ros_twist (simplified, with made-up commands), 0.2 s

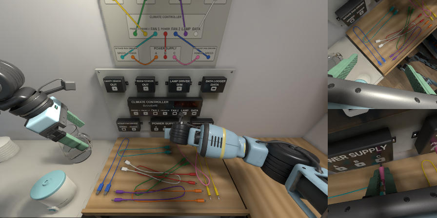R 615 -57 126, 70 1 -71, 0 -100 -1, 11. L 428 269 317, 21 -30 -93, -81 -58 0, 110. Base. Head 0 34. Camera 179 0 579, 83 0 -55, 0 -100 0

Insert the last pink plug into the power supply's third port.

right_twist: {linear: {x: 0.036, y: 0.001, z: 0.005}, angular: {x: 0.00, y: 0.00, z: 0.00}}
right_gripper: {position: 0.000}
left_twist: {linear: {x: 0.000, y: 0.000, z: 0.000}, angular: {x: 0.00, y: 0.00, z: 0.00}}
left_gripper: {position: 0.110}
cmd_vel: {linear: {x: 0.000, y: 0.000}, angular: {z: 0.00}}
head: {pan: 0.00, tilt: 0.00}
